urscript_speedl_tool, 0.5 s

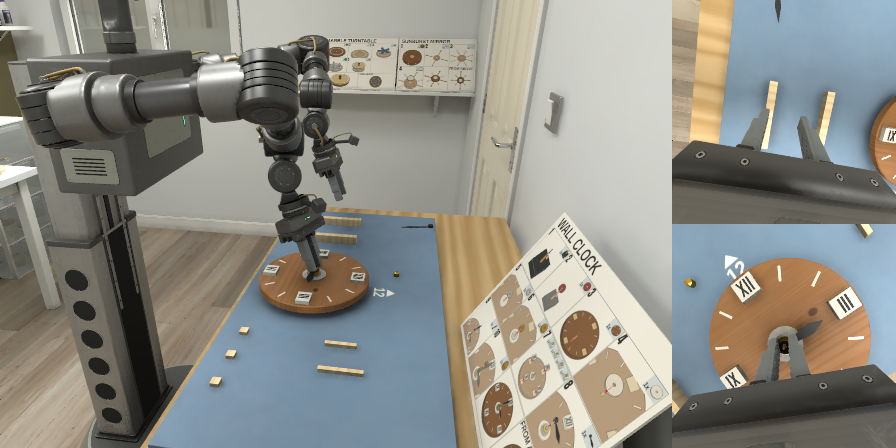R -48 493 899, 30 93 -20, -54 0 -84, 14. L 14 445 1230, 32 94 -7, -21 0 -98, 41. Camera 566, 0 40 92, 100 0 0

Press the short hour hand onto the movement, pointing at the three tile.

speedl(in_tool([0.012, 0.000, -0.029, 0.00, 0.00, 0.00]), a=5) # right
rq_move(255) # right
speedl(in_tool([0.000, 0.000, 0.000, 0.00, 0.00, 0.00]), a=5) # left
rq_move(161) # left
